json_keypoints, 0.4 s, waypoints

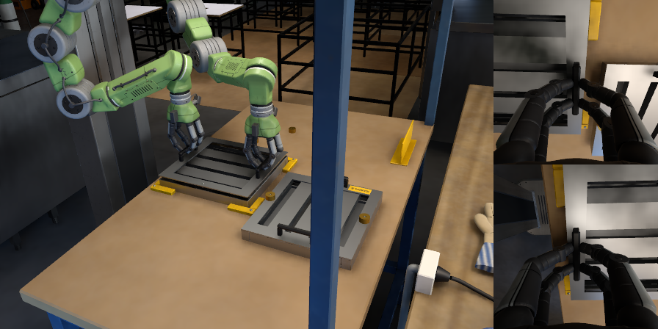R 280 -94 74, 0 1 -100, 100 1 0, 5, tips 19 -9 146, 18 12 146, -18 12 146, -18 -10 146. L 539 -95 75, 0 0 -100, 100 0 0, 5, tips 18 11 146, 18 -11 146, -18 -11 146, -18 11 146. Base. Camera 1050 -1099 709, -43 76 -49, 88 46 -5
{"right": {"points": [279.9, -96.1, 194.4, 267.1, -94.4, 74.4, 292.4, -94.2, 74.4], "thumb": [18.7, -9.4, 146.2], "index": [18.4, 11.9, 145.8], "middle": [-18.4, 11.6, 146.0], "ring": [-18.4, -9.6, 145.9]}, "left": {"points": [539.3, -95.7, 195.3, 551.5, -95.1, 75.3, 526.3, -95.2, 75.3], "thumb": [18.5, 10.7, 145.9], "index": [18.4, -10.5, 146.3], "middle": [-18.4, -10.5, 145.9], "ring": [-18.4, 10.7, 146.2]}, "base": [0.0, 0.0, 0.000]}

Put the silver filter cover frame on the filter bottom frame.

{"right": {"points": [278.3, -95.8, 187.6, 269.0, -93.7, 67.6, 289.0, -93.5, 67.7], "thumb": [18.7, 16.2, 131.7], "index": [18.4, -24.5, 122.4], "middle": [-18.4, -25.6, 121.7], "ring": [-18.4, 25.4, 122.9]}, "left": {"points": [541.0, -93.3, 189.5, 551.1, -93.3, 69.5, 531.2, -93.4, 69.5], "thumb": [18.5, -15.9, 129.8], "index": [18.4, 26.9, 122.0], "middle": [-18.4, 25.3, 121.9], "ring": [-18.4, -26.7, 121.4]}, "base": [0.5, -0.2, 0.000]}
